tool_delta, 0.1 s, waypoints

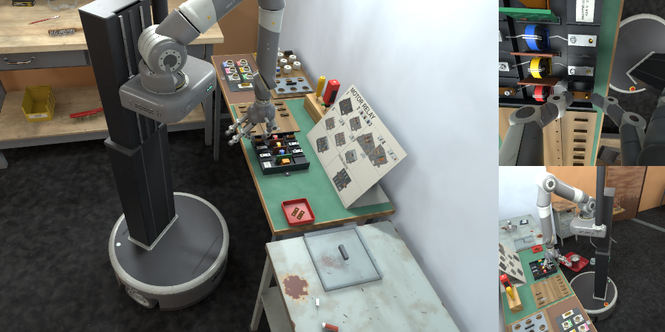R 127 1023 1161, 2 100 1, -97 2 -25, 28, tips 0 -26 175, 30 127 155, 0 25 178, -30 126 155. Base. Camera 1081, 6 72 69, 100 -9 0

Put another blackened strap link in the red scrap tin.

R500500499500500501493t500504500i500500500m500492500r500500500 B500500500
